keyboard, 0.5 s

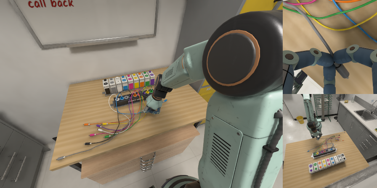R 48 550 406, -23 97 8, 80 14 58, 2, tips 0 -3 132, 11 7 132, -10 5 132. Base. Camera 647, 0 70 72, 100 0 0

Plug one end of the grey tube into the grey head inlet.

> a96 r45 w87 k2 e10 j22 x2 thumb 0 2 -1 index -3 -1 -2 middle 3 -2 -2
